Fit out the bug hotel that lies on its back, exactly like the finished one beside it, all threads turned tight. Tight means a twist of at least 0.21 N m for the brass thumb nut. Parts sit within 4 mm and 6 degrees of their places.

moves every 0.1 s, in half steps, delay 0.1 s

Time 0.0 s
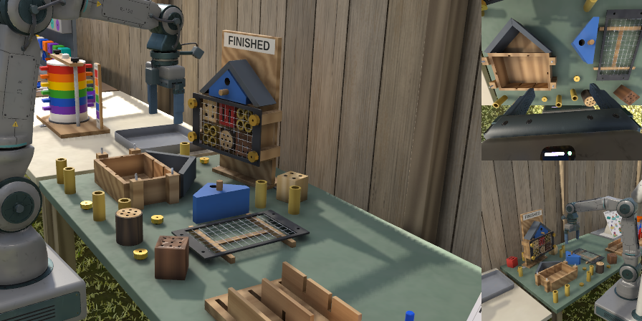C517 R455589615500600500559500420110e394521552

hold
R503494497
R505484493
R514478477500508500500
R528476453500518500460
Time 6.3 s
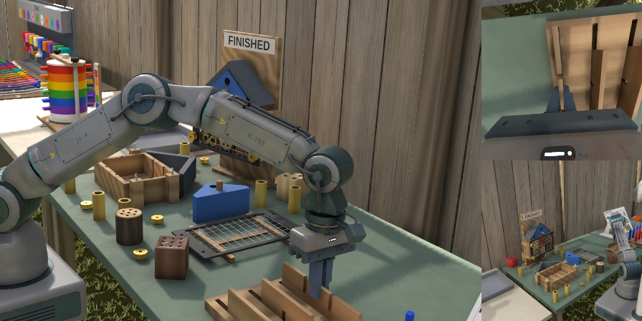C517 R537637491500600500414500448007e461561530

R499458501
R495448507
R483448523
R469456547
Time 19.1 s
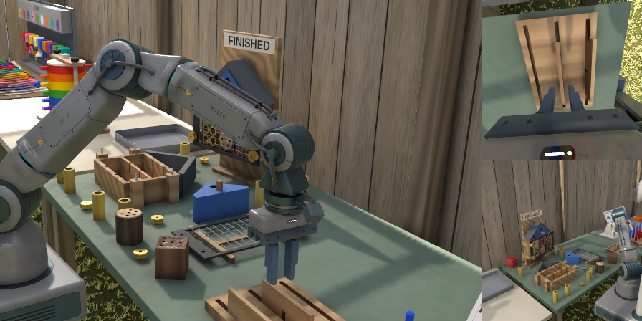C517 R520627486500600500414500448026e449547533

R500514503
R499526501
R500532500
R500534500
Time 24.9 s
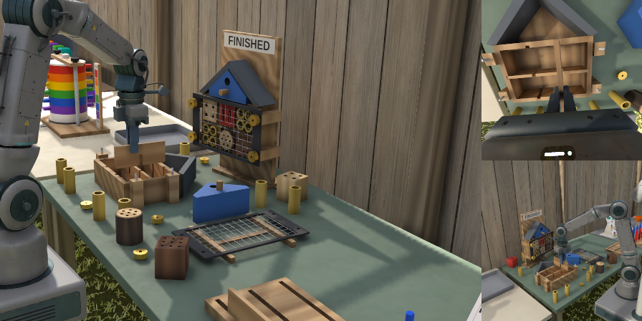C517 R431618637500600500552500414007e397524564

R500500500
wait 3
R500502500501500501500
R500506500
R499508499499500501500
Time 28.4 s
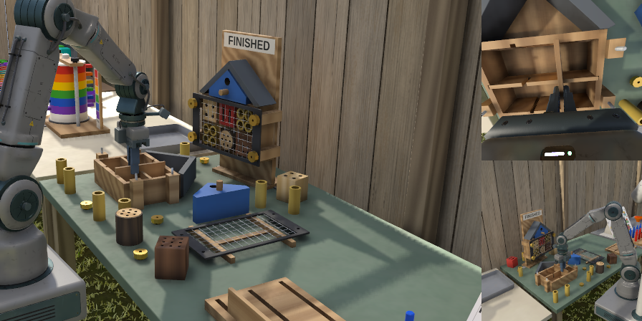C517 R431633636499600500552500414007e401526570

R500518500
R500512500
hold
hold
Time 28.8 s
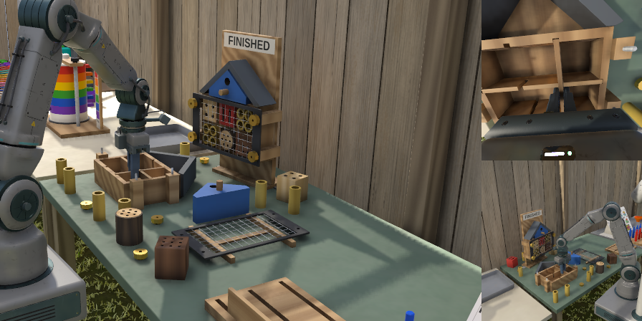C517 R431636637499600500552500414007e402527572

hold
R500502500499500501511
hold
hold
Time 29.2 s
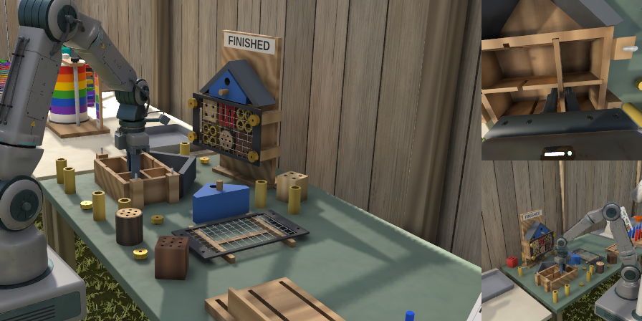C517 R431637637499600499552500414018e402527572

hold
R501492499
R501482499
R500464500
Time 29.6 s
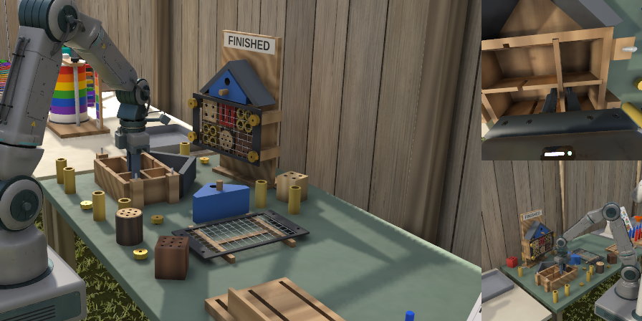C517 R431636636499600499552500414018e402527572

R500444500
R500434497
R500436494
R508448482500504500500
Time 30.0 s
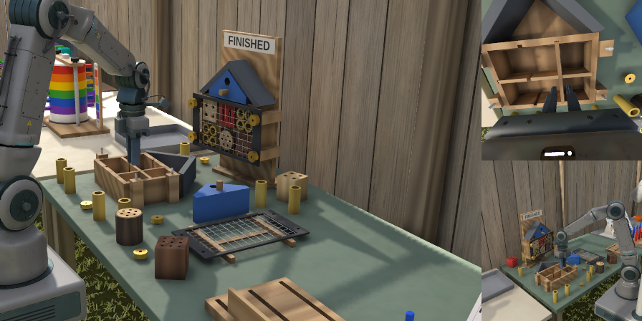C517 R431624636499600499552500414018e399525567

R520464460500510500500
R532476434500518500508
R538484414500524500500
R543488404500528500500
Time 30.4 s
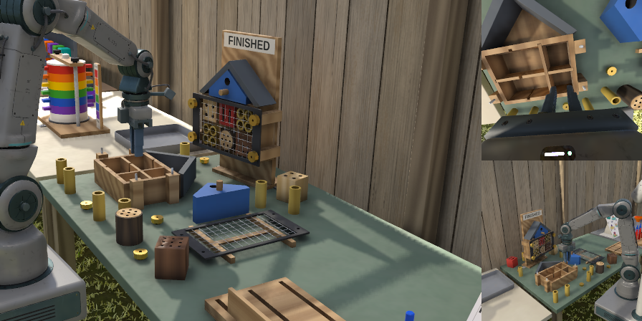C517 R436617626499600500543500410026e395523559

R546492402500530500500
R546496402500530500500
R545498400500528500500
R546500399499528499500
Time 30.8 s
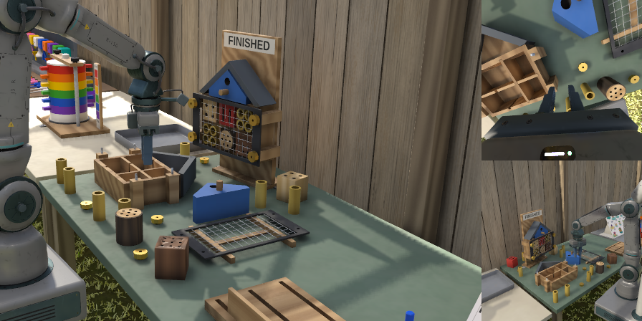C517 R446615605499600501523501403026e390521549

R548502400499528499500
R546502402499528499500
R545502400499528501500
R545500400499528501500
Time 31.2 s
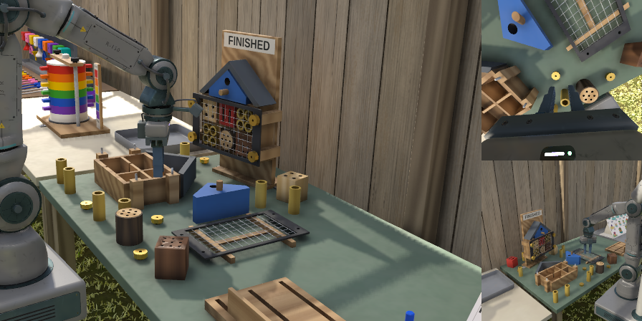C517 R456616583500600501502501400026e387520543

R545502400499528499500
R545502400499528499500
R545504400499528499500
R548504400500526500500
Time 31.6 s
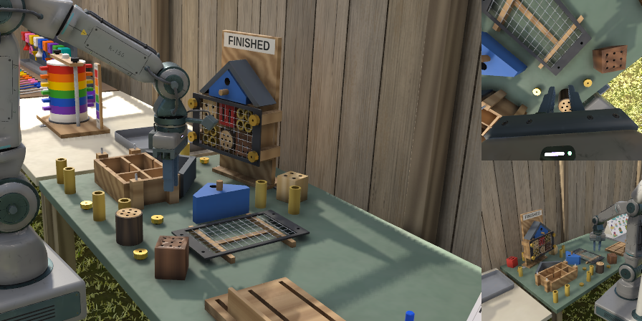C517 R465616562499600501481501402026e388520542

R548504400499526501500
R546504402497528500500
R545506400499528499500
R545506400499528499500
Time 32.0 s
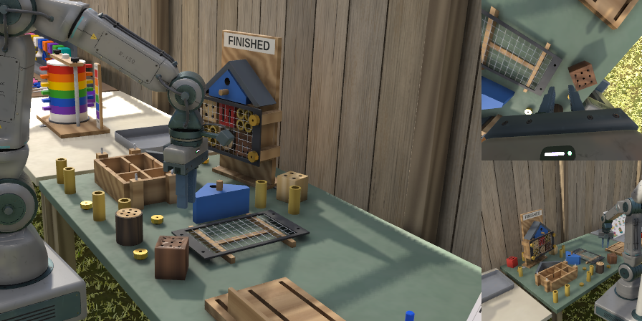C517 R475617541499600501461500408026e395521543

R546506402499528499500
R546506402499526499500
R545506400500526500500
R545508400499528501500
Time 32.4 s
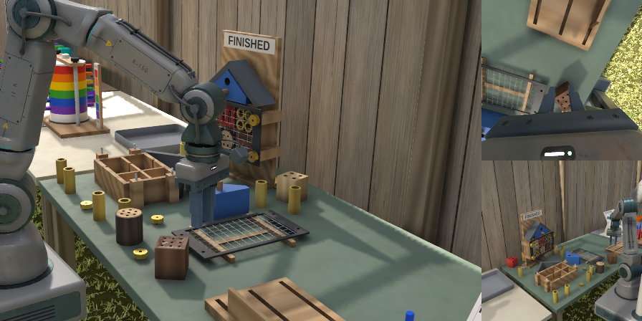C517 R485618520500600501444501417026e407523543

R545508400497530500500
R543510402499528499500
R545510403499528499500e576536483
R544512406499528499500e575540478
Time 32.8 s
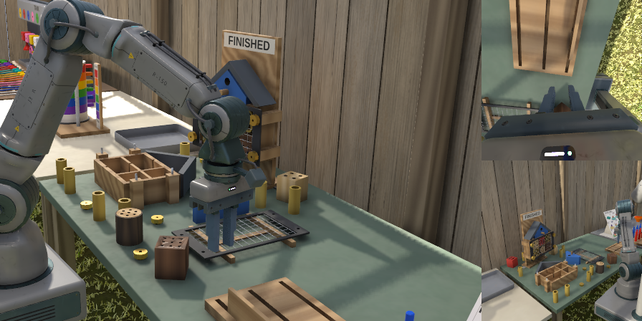C517 R494620498500600500427500431026e423529541

R541516411499526499500
R534520424500522500500
R526522442499516499500
R517522463499510499500
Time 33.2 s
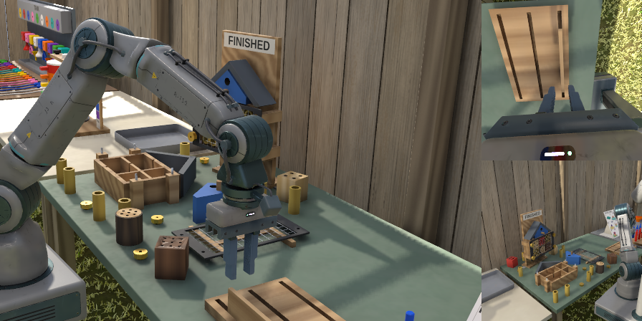C517 R503624480499600501416500446026e438538535

R508518479
R505512493
hold
hold
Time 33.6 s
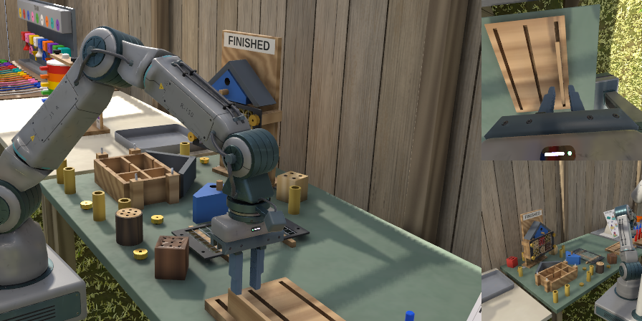C517 R505627477500600500414500448026e442541532

R500500500
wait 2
R500506500
R501514499
R501524499
R501532499
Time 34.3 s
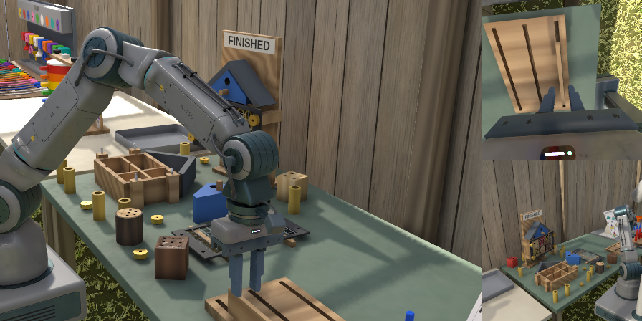C517 R505629476500600500414500448026e443542532

R500534500
R500530500
R499522501
R500512500
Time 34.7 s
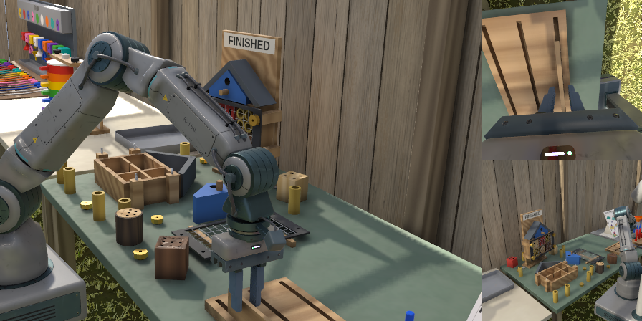C517 R505636476500600500414500448026e445543531

R500506500
hold
hold
R500500500500500500474
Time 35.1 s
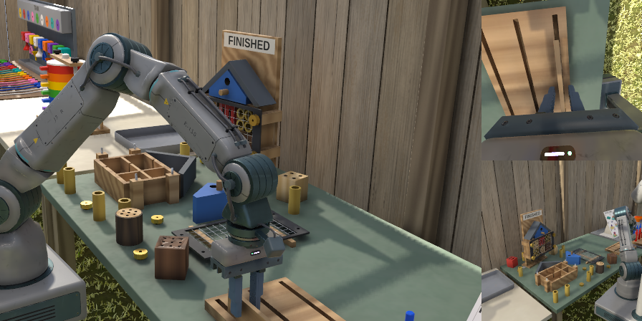C517 R505637476500600500414500448026e445544531

hold
hold
hold
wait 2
R500488500
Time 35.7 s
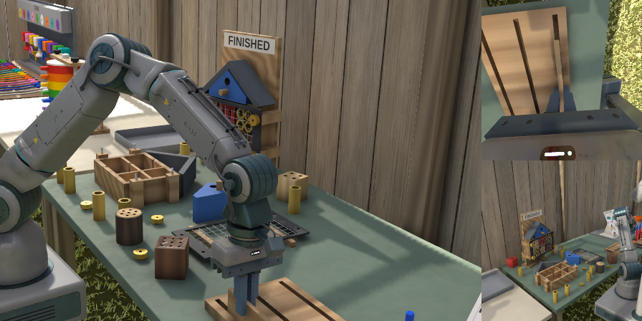C517 R505637476500600500414500448007e445544531

R500474500
R500456503
R497446508
R484450530500494500500
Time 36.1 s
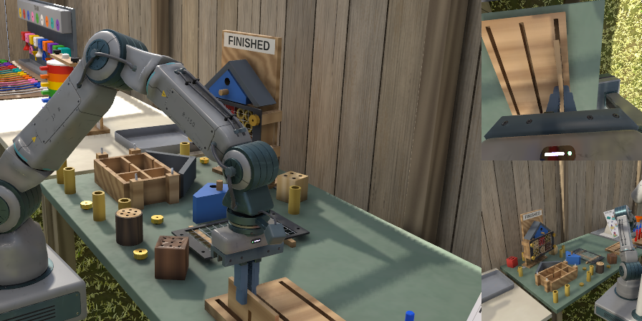C517 R505631477500600500414500448007e443542531

R473458554500486500500
R463466579500480500500
R457472593501476501500
R454478598501474501500
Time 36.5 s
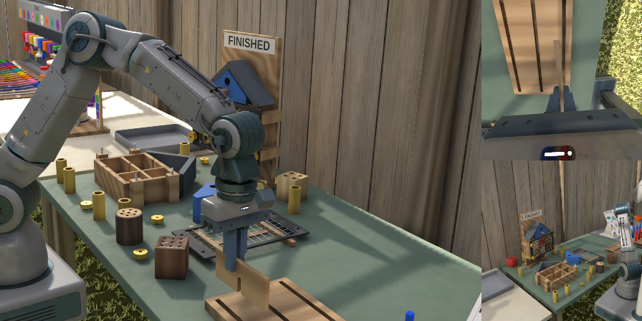C517 R499622490501600500421500439007e433535537

R452480600501474501500
R452482602500474500500
R454484601500472500500
R452486600501474501500
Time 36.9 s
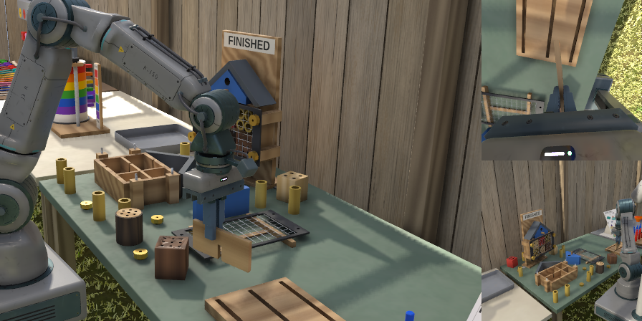C517 R488618511501600500434500425007e416526543

R454488601501474501500
R452488602500474500500
R452486602500474500500
R454486601501474501500
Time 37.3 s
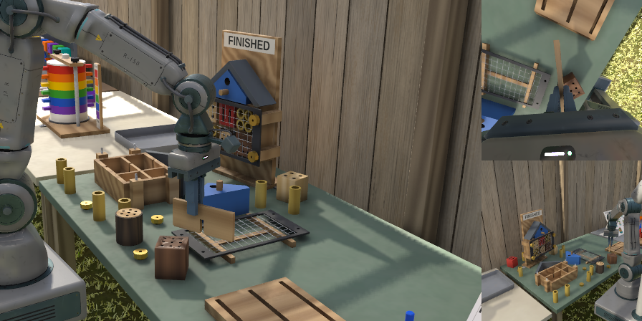C517 R478616533501600499451500413007e400522543

R454488601501474501500
R452490602501474501500
R451488601501474501500
R452490602501476501500
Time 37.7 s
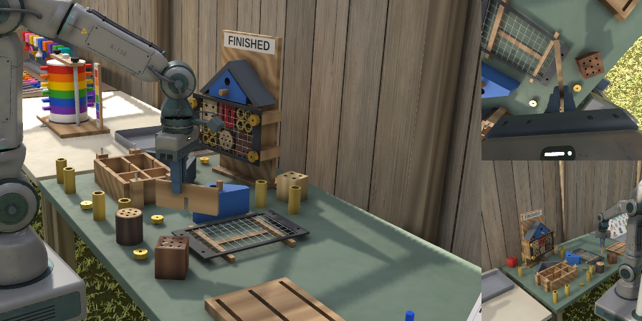C517 R468613555500600500469500405007e389520541

R452490602500476500500
R452490602500474500500
R452490602501474501500
R454490601501474501500
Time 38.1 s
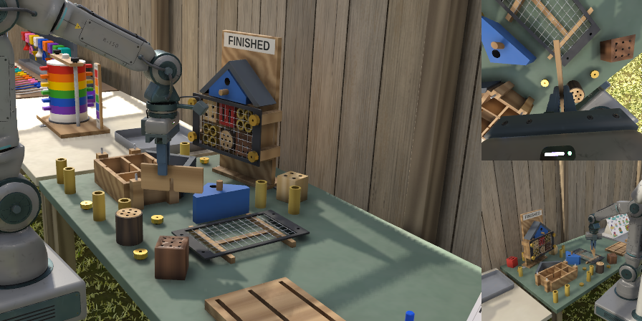C517 R458611577500600499487499401007e384520540

R454492601501474501500
R452492602503474500500
R452492602501474499500
R452492602500474500500
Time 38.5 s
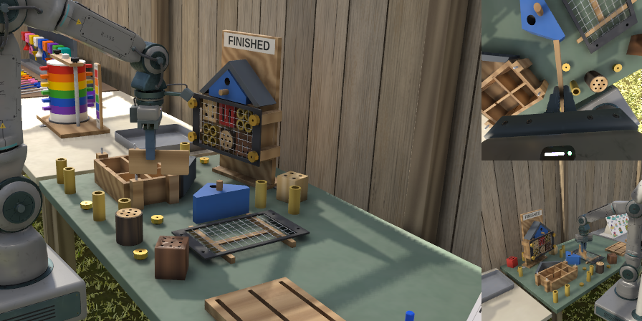C517 R447609598500600500506500400007e386520543

R452494602501474501500
R452496602501474501500
R451496601500474500500
R452498602500472500500
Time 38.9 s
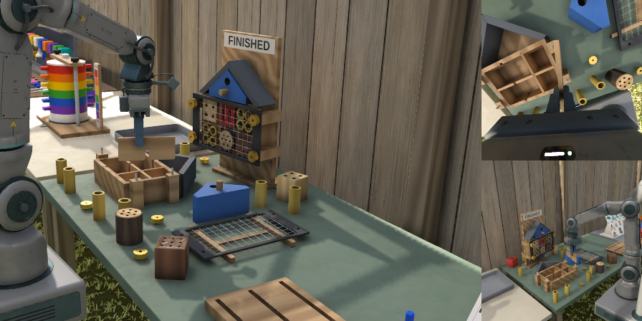C517 R437608620500600500526500403007e390521550

R454500601501472501500
R455504597501474501500
R457508590501476499500
R464516576501480499500
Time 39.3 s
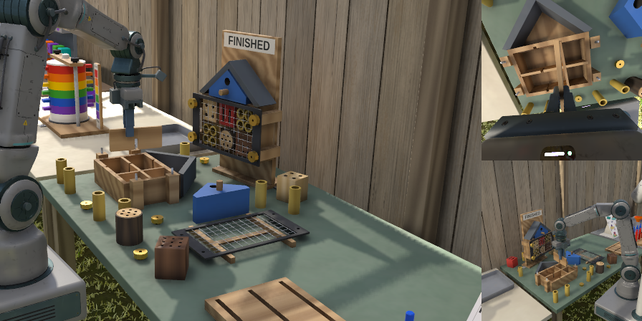C517 R427608641500600499544499410007e395523562

R473524557501486501500
R486536532
R494544511501498499500
R499538501
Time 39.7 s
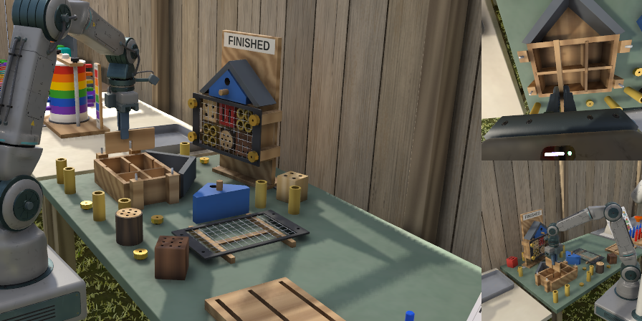C517 R422614652500600500552500414007e398527572

R500524500500500500500
R501510499
R501502499
hold
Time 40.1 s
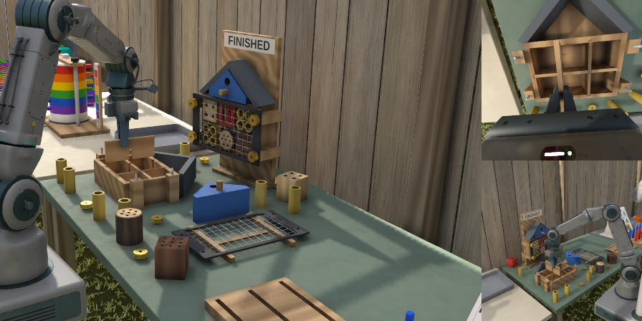C517 R422619652500600500552500414007e399527574

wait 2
R500500500
R500502500
R500506497
R500508497
R501506499
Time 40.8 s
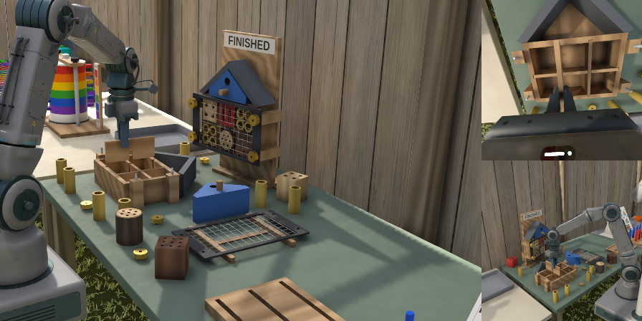C517 R422620652500600500552500414007e399527574

R500506500
R500508500
R499510499
R500512500
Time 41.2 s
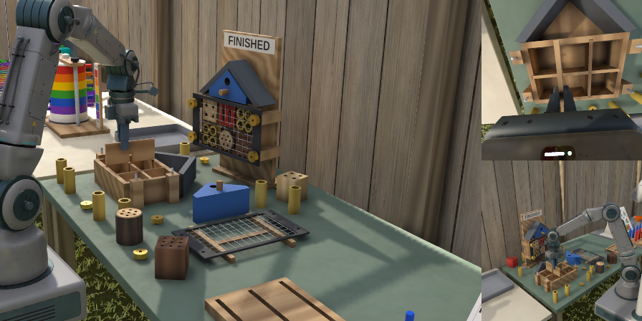C517 R422621652500600500552500414007e400528574

R500510500
R500510500
R501510499
R501510499
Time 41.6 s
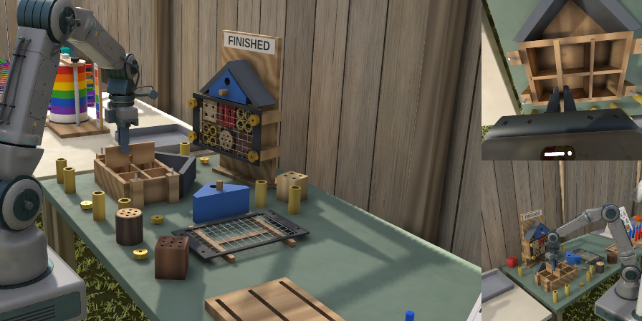C517 R422623652500600500552500415007e400528575

R500510500
R500512500
R500512500
R500510500
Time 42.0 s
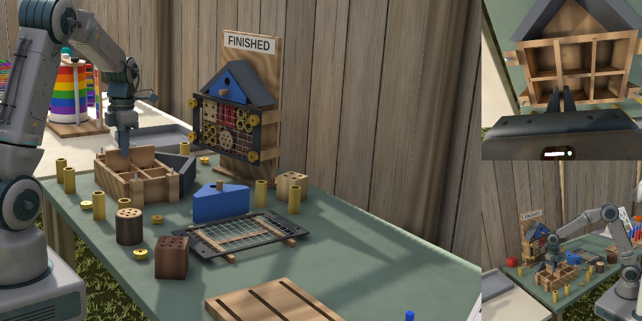C517 R422626652500600500552500414007e400528576

R499510499
R500510497
R501510499
R501510499
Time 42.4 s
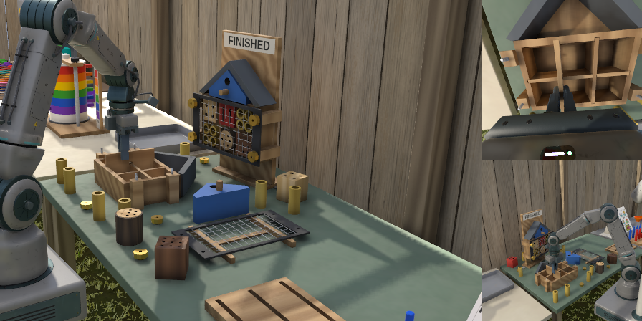C517 R422628652500600500552500415007e401529577

R500512500
R500512500
R500510500
R500508500
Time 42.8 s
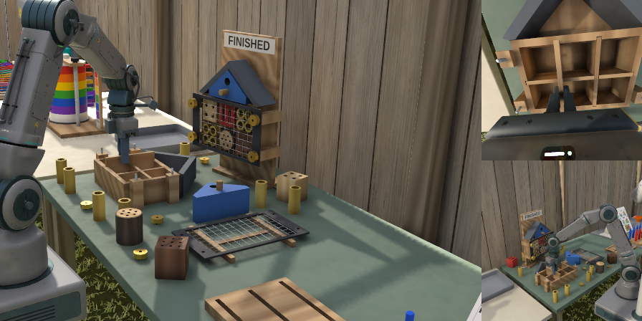C517 R422631652500600500552500415007e401529578

hold
hold
hold
R501504499
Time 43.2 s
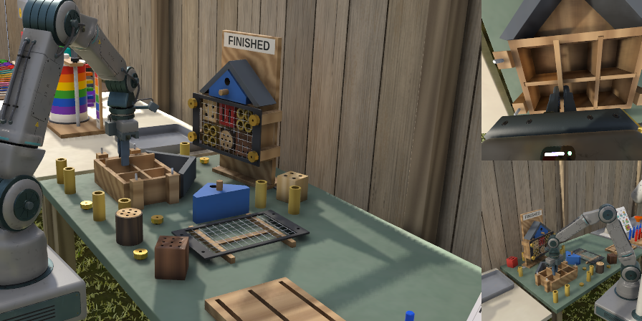C517 R422632652500600500552500414007e402530578

R501510499
R500518500
R500522500
R500518500
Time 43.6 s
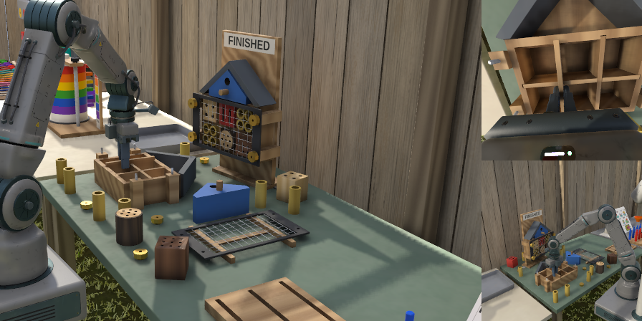C517 R422634652500600500552500415007e402530579

R500512500
hold
hold
hold
R501500499499500501511
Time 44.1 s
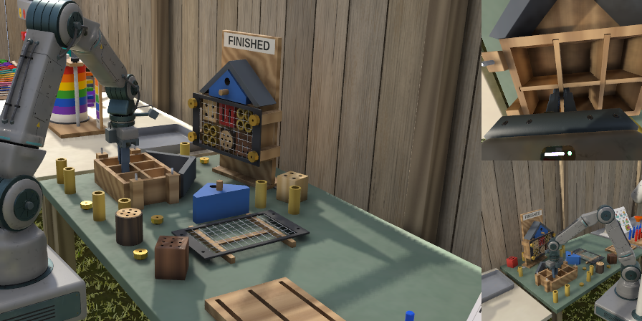C517 R422637652500600500552500414007e403531580

hold
R500500500
hold
R500494500
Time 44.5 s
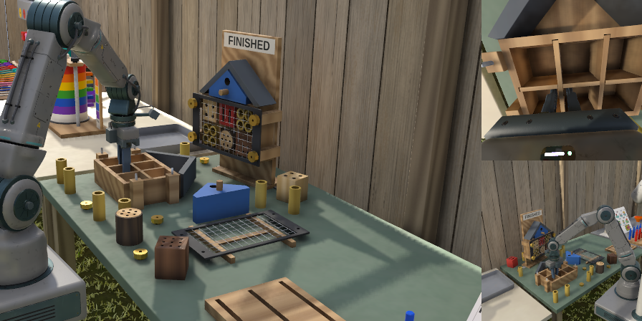C517 R422637652500600499552500414018e403531581

R500484500
R499464499
R500440500
R500420500
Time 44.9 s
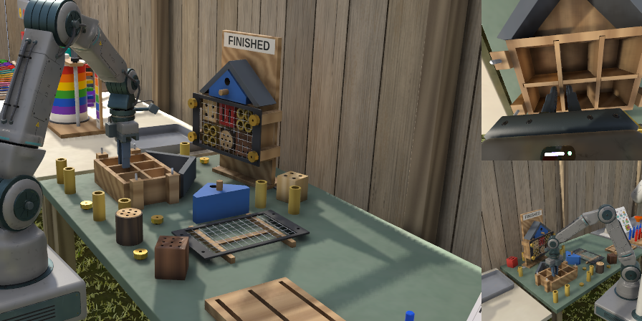C517 R422631652500600499552500414018e402530579

R500404500
R501394504500496500500
R502392511500492500500
R503402521500484500500
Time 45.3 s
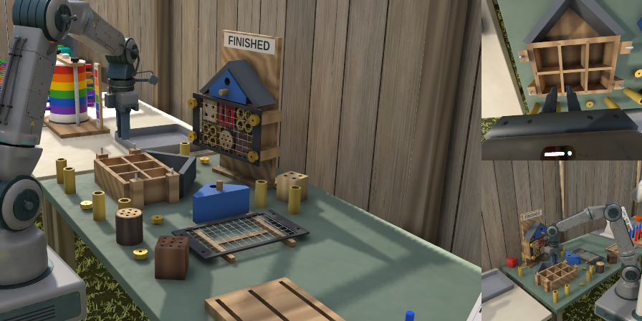C517 R423610652500600500554500416018e399527573

R504416531500474500500
R506432540500466500500
R508450544500464500500
R508464547500462500500
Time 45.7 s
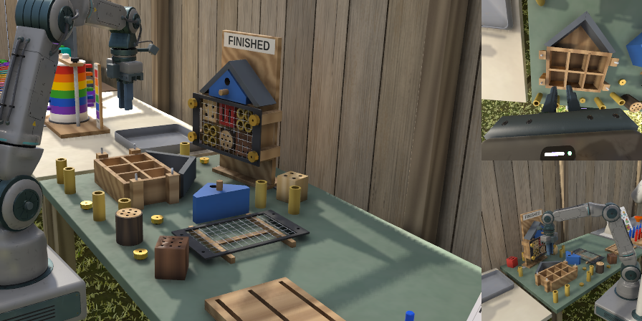C517 R424593659500600500569500428018e399527574

R508474547500462500500
R508482547500462500500
R506486546500464500500
R508492544500464500500
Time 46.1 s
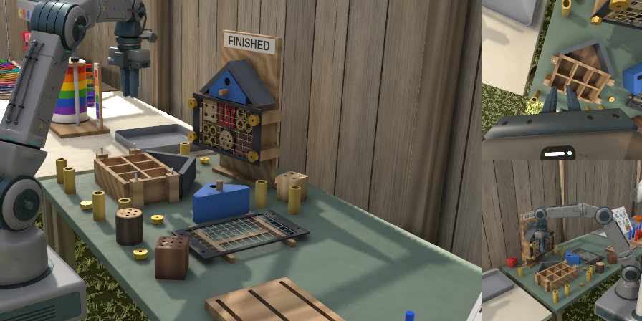C517 R425587670500600500587500450018e404532583

R506498540501466499500
R505508536501472499500
R503516527500478500500
R503522519500484500500
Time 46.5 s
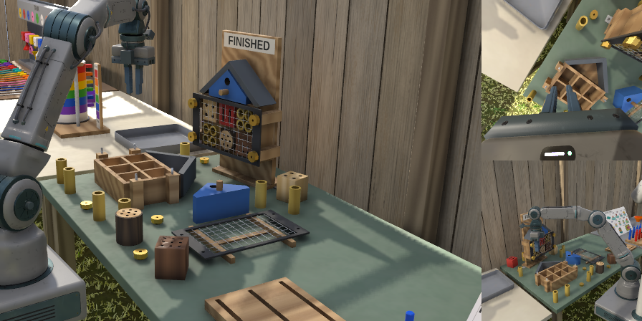C517 R426588678500600500596500471018e407538592

R502520509
R500514503
R500506500
hold
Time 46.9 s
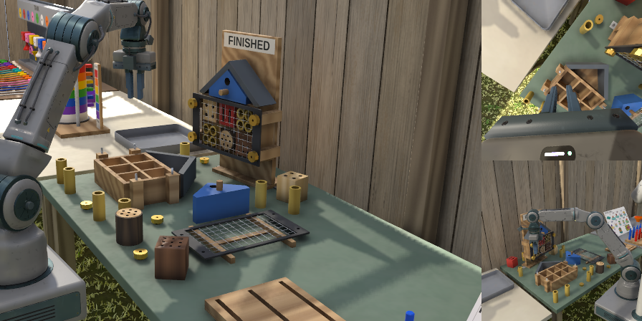C517 R427591680500600500597500476018e408540594

hold
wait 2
R502490496
R504482486
R510476461500498500500
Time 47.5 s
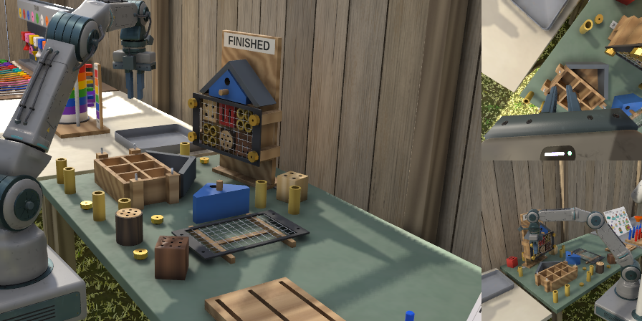C517 R427591679500600500597500476018e408539594

R519476434500496500540
R526480412500496500540
R529488398500496500540
R530494392500496500524
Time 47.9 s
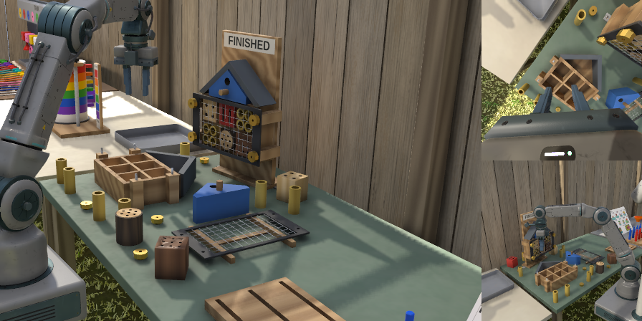C517 R430586667500600500598500478054e406532582

R531498391
R532502393499498501500
R532502393499496501500
R530504392500496500500
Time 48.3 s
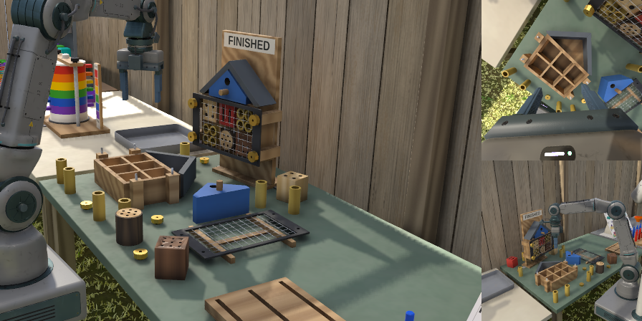C517 R437586644500600500598500481078e400524564

R530504392499496499500
R531506394499496499500
R532508393
R531508391499496501500
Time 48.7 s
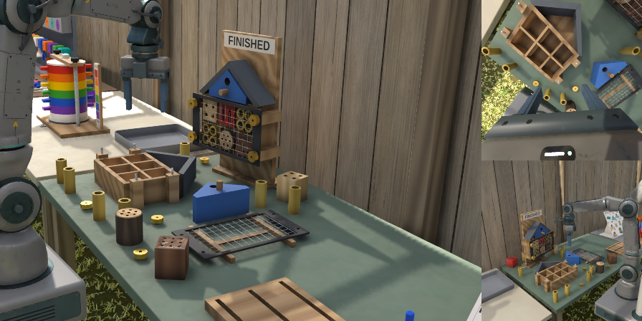C517 R443587621500600500599500484078e391521550

R530508392
R531510394499496499500
R531512394499496499500
R530514392
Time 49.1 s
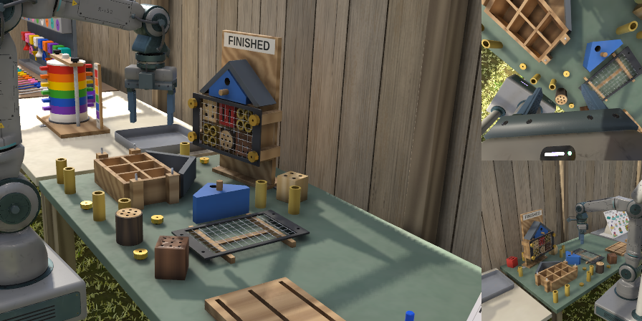C517 R450589598500600501599500486078e382520542

R531516394499496501500
R531518394
R531520394499496499500
R529524395499496499500
